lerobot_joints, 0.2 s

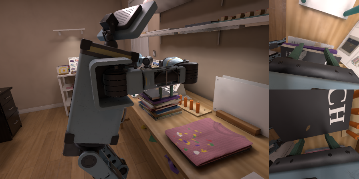R joints 107 0 -92 85 88 -91 -6, 429 72 153, -1 -6 -100, 100 3 -1, 70. L joints 106 70 -91 116 86 -89 -42, 421 361 154, 0 4 -100, 100 3 0, 71. Torso joints 465. Base. Camera -58 -809 535, 27 91 -31, 95 -31 -7
{"right_j1.pos": 107.1, "right_j2.pos": -0.3, "right_j3.pos": -91.8, "right_j4.pos": 84.9, "right_j5.pos": 88.3, "right_j6.pos": -91.4, "right_j7.pos": -6.3, "right_grip.pos": 64, "left_j1.pos": 106.5, "left_j2.pos": 69.6, "left_j3.pos": -91.0, "left_j4.pos": 116.0, "left_j5.pos": 85.8, "left_j6.pos": -89.1, "left_j7.pos": -41.8, "left_grip.pos": 64, "t1.pos": 465.3, "forward.pos": 0.0, "left.pos": 0.0, "turn_left.pos": 0.0}

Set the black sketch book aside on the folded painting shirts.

{"right_j1.pos": 109.0, "right_j2.pos": 1.7, "right_j3.pos": -89.1, "right_j4.pos": 87.6, "right_j5.pos": 90.0, "right_j6.pos": -92.4, "right_j7.pos": -6.2, "right_grip.pos": 64, "left_j1.pos": 108.7, "left_j2.pos": 67.5, "left_j3.pos": -88.6, "left_j4.pos": 117.0, "left_j5.pos": 89.7, "left_j6.pos": -91.7, "left_j7.pos": -39.4, "left_grip.pos": 64, "t1.pos": 465.7, "forward.pos": -0.1, "left.pos": 0.0, "turn_left.pos": 0.0}
